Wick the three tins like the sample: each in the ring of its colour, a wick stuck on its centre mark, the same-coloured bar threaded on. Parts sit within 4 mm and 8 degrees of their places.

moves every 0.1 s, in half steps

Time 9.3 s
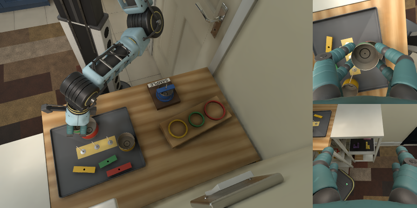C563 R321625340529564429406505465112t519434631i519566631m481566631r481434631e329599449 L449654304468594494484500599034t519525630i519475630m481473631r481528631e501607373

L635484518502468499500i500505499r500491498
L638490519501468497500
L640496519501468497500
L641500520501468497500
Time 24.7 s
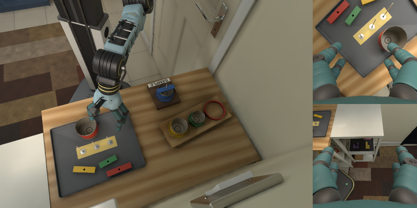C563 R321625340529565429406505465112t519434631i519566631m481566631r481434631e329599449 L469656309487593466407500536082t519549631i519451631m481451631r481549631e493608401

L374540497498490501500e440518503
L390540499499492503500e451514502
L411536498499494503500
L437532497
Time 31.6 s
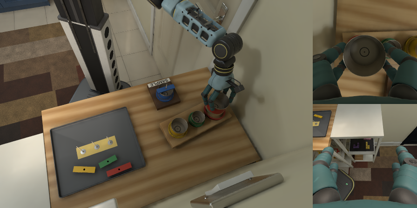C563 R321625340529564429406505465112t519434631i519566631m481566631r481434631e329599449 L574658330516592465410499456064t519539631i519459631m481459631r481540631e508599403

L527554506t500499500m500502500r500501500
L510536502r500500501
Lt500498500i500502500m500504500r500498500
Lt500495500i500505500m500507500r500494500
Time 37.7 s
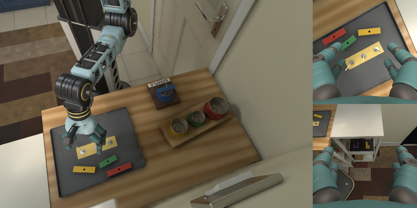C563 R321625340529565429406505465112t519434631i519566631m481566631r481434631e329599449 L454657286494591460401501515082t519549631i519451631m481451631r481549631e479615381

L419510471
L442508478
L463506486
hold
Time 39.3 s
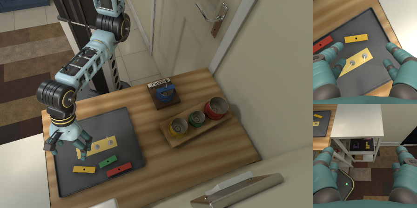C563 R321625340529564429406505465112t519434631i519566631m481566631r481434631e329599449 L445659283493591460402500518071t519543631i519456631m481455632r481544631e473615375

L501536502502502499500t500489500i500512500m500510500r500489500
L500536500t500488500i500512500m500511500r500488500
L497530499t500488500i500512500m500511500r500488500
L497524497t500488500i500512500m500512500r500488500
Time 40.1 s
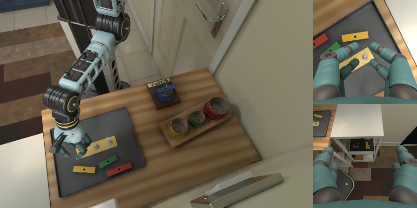C563 R321625340529564429406505465112t519434631i519566631m481566631r481434631e329599449 L446665284493591460402500519017t519516631i519482631m481482632r481518632e473615376

Lt500497499i500504499m500504499r500496499
Lt500493498i500508497m500508497r500490497
Lt500495498m500503499r500497499
Lm500502500r500498500
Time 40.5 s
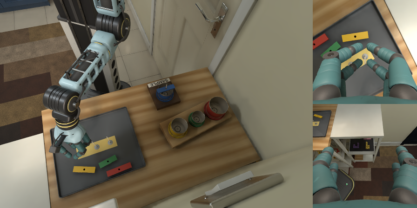C563 R321625340529564429406505465112t519434631i519566631m481566631r481434631e329599449 L446665284493591460402500519004t519510629i519490629m481487630r481512630e473615376

Lm500502500r500498500
Lr500498500
Li500501500r500498500
Lm500502500r500498500
Lm500502500r500498500
Lm500502500r500497500
Lm500503499r500497499
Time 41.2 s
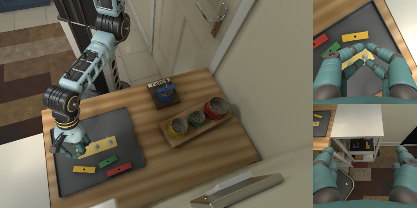C563 R321625340529564429406505465112t519434631i519566631m481566631r481434631e329599449 L446665284493591460402500519002t519510629i519491629m481491630r481509630e473615376

Lm500503499r500497499
Lm500503499r500496498
Lm500503499
Lm500504499
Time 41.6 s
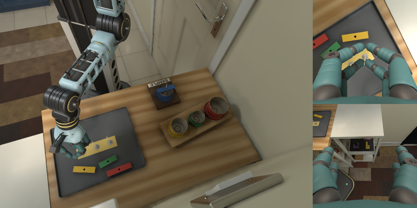C563 R321625340529564429406505465112t519434631i519566631m481566631r481434631e329599449 L446665284493591460402500519002t519510629i519491629m481491630r481507630e473615376

hold
L497500497
L497486497
L497464499e517498508
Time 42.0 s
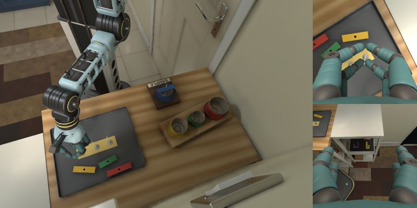C563 R321625340529564429406505465112t519434631i519566631m481566631r481434631e329599449 L446665283493591460402500519002t519510629i519491629m481492630r481507630e473615376

L499436498e518498505
L504412500500498500500e519498503
L524398505500494500500e520498504
L546396510500490500500e528498509
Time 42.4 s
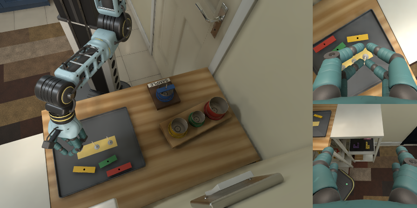C563 R321625340529564429406505465112t519434631i519566631m481566631r481434631e329599449 L447652284493591460402500518002t519510629i519491629m481492630r481507630e475615375

L576410518500486500500
L600428523502484499500
L620450528502484499500
L629468528501484497500
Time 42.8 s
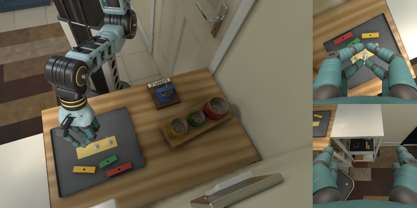C563 R321625340529564429406505465112t519434631i519566631m481566631r481434631e329599449 L461639287495591459400499510002t519510629i519491629m481492630r481507630e480614378

L632484531501484497500
L634494530501482497500
L635504532501482497500e547486556
L635510532501482497500e544484555
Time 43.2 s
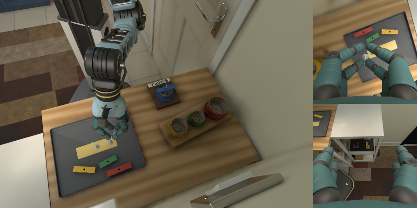C563 R321625340529564429406505465112t519434631i519566631m481566631r481434631e329599449 L483637292499591459400499501002t519510629i519491629m481492630r481507630e487613385

L635514532501482497500
L635518532501482497500
L634522530500484500500
L632526531500484500500
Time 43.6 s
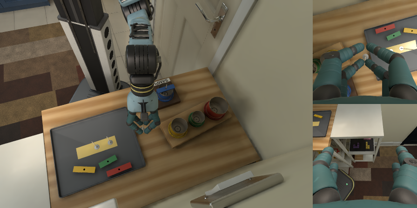C563 R321625340529564429406505465112t519434631i519566631m481566631r481434631e329599449 L505639298503591460400500491002t519510629i519491629m481492630r481507630e492611391

L629528530499484498500
L623530530501484497500
L610528525501486497500
L593524522501488497500e527486512
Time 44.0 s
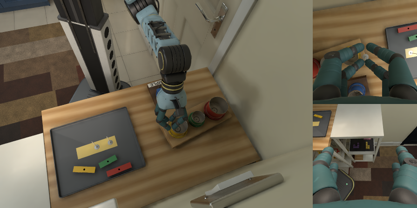C563 R321625340529564429406505465112t519434631i519566631m481566631r481434631e329599449 L526643302506591460401499483002t519510629i519491629m481492630r481507630e496609394

L571520516
L551516512
L529510507
hold
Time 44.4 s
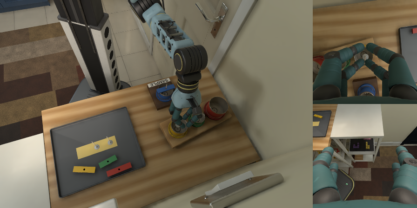C563 R321625340529564429406505465112t519434631i519566631m481566631r481434631e329599449 L536646305508591460402500480002t519510629i519491629m481492630r481507630e499607395

hold
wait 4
L495500498
hold
hold
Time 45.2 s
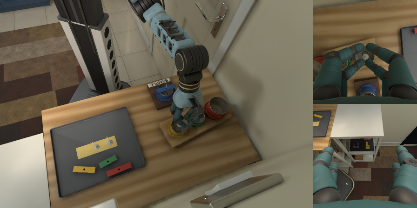C563 R321625340529564429406505465112t519434631i519566631m481566631r481434631e329599449 L537646305509591460402500480002t519510629i519491629m481492630r481507630e499607395

hold
L495514498
L495526498499500498500
L495538498499500494500
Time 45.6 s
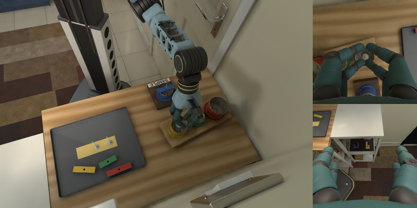C563 R321625340529564429406505465112t519434631i519566631m481566631r481434631e329599449 L537648305509591460402501480002t519510629i519491629m481492630r481507630e499607395

L495542498
L493542499499500494500
L496540500
L495534498
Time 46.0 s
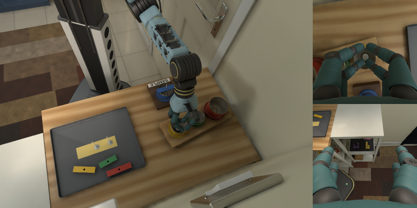C563 R321625340529564429406505465112t519434631i519566631m481566631r481434631e329599449 L536655305512591460402504480002t519510629i519491629m481492630r481507630e496608395

L497530499
L497522499
L497518499
hold
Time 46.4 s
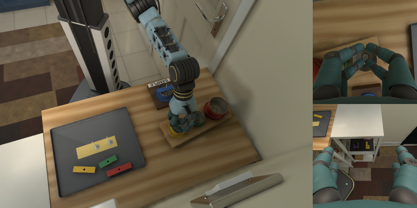C563 R321625340529564429406505465112t519434631i519566631m481566631r481434631e329599449 L537658305512591460402504480002t519510629i519491629m481492630r481507630e495609395

hold
hold
L497498497
L497494499
hold
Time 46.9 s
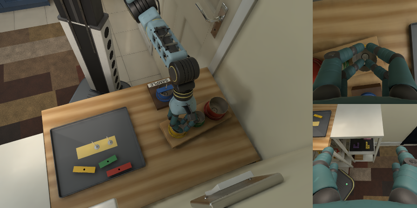C563 R321625340529564429406505465112t519434631i519566631m481566631r481434631e329599449 L536658305512591460402504480002t519510629i519491629m481492630r481507630e495609395

hold
hold
hold
hold
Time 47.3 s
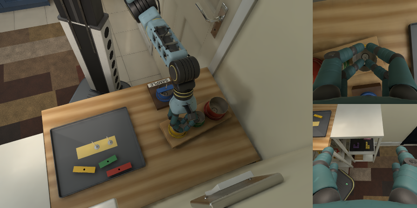C563 R321625340529564429406505465112t519434631i519566631m481566631r481434631e329599449 L537657305512591460402504480002t519510629i519491629m481492630r481507630e495609395

L498506496
L498510496
hold
L497506499
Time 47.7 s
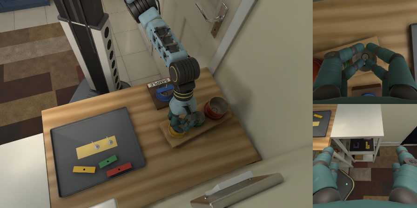C563 R321625340529564429406505465112t519434631i519566631m481566631r481434631e329599449 L537658305512591460402504480002t519510629i519491629m481492630r481507630e495609395

L496504500
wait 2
L497502499m500503499r500498499
L497500499m500501500r500499500
Lt500501500i500499500m500499500r500501500
L497496497t500504500i500496500m500497500r500503500
L497484497t500504500m500495500r500505500
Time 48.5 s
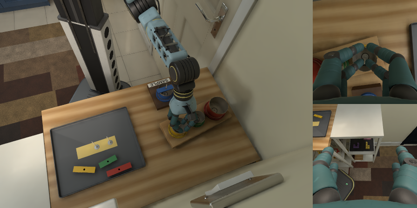C563 R321625340529564429406505465112t519434631i519566631m481566631r481434631e329599449 L537658305512591460402504480005t519511629i519490629m481490631r481508630e495609395

L494468496r500504500
L480446496500504500500t500503501i500496501m500494500r500506501
L461432491500506500500t500503501i500496502m500495500r500506501
L429432484501512502500t500503501i500496502e509494505
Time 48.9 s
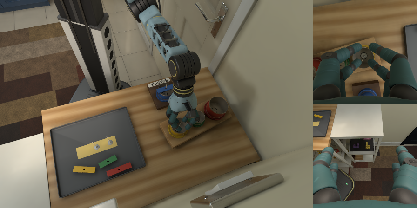C563 R321625340529564429406505465112t519434631i519566631m481566631r481434631e329599449 L534651305511591459402504481013t519515630i519486629m481484631r481514630e496608396

L399444475503516501500i500497501
L375464470503518501500t500502501i500498501
L363484469502520504500
L358500467502520504500r500501500
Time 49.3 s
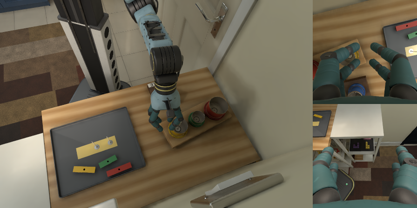C563 R321625340529565429406505465112t519434631i519566631m481566631r481434631e329599449 L517643301507591459401504490019t519518631i519483631m481483631r481517631e494609395

L356510468502520504500i500499500
L356518468502520504500
L358524467500520504500e472512486
L358528467500520504500e473510484
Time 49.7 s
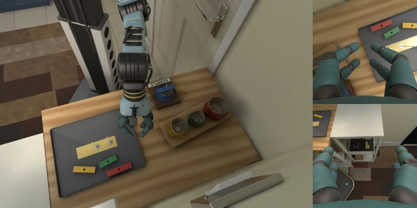C563 R321625340529564429406505465112t519434631i519566631m481566631r481434631e329599449 L494645296502591460400502501020t519518631i519482631m481483631r481518631e489612391

L358534467499520503500
L362538470501520502500
L369542471501518502500
L383542473502516504500
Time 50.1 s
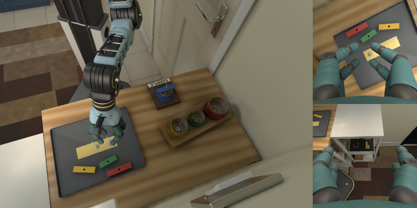C563 R321625340529565429406505465112t519434631i519566631m481566631r481434631e329599449 L472651291497592460401501511020t519518631i519482631m481483631r481518631e482614386

L400540477502514504500
L425536483499510503500
L449532488
L471522493
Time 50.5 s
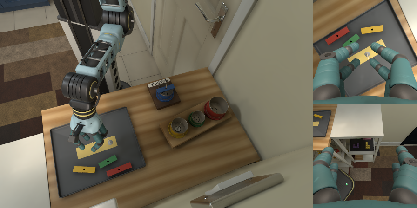C563 R321625340529565429406505465112t519434631i519566631m481566631r481434631e329599449 L459656288493592460402500518020t519518631i519482631m481483631r481518631e477615383

hold
hold
hold
hold
L497516499t500498500i500502500m500502500r500498500
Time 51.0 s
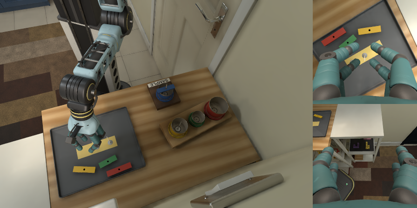C563 R321625340529564429406505465112t519434631i519566631m481566631r481434631e329599449 L457658288493591460402500518020t519518631i519482631m481483631r481518631e476615383

L497528499502502499500t500495498i500507498m500507498r500493498
L497536499t500499500i500502500m500501500r500499500
L497538499t500496499i500506499m500505499r500495499
L497532497500500500500t500501500i500500501m500500501r500500501
